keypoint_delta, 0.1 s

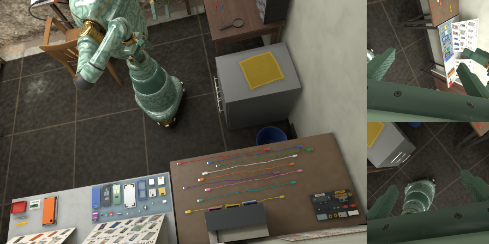R -379 1028 783, 27 96 -10, -35 0 -94, 110. L -302 1013 1019, 0 72 -70, -36 -65 -67, 110. Base. Camera 1577, -17 91 38, 98 18 0

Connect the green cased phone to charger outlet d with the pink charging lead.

R500500500 L510493518496538518557487516
